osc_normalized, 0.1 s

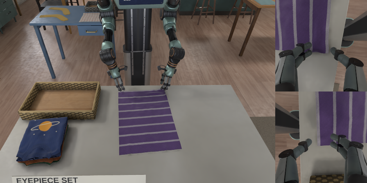R 189 -129 56, 9 30 -95, 100 0 9, 48, tips 0 -33 145, 12 32 147, -12 32 147. L 203 139 55, 8 -30 -95, -100 0 -9, 47, tips 0 33 145, 12 -31 147, -12 -32 147. Base. Camera 1181 -115 872, -75 7 -66, 9 100 0

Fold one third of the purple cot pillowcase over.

[0.006, 0.000, -0.024, 0.000, 0.000, 0.000, 0.25, 0.000, 0.000, 0.000, 0.000, 0.000, 0.000, 0.000, 0.000, 0.000, -0.007, -0.003, -0.025, 0.000, 0.000, 0.000, 0.25, 0.000, 0.000, 0.000, 0.000, 0.000, 0.000, 0.000, 0.000, 0.000, 0.000, 0.000, 0.000]
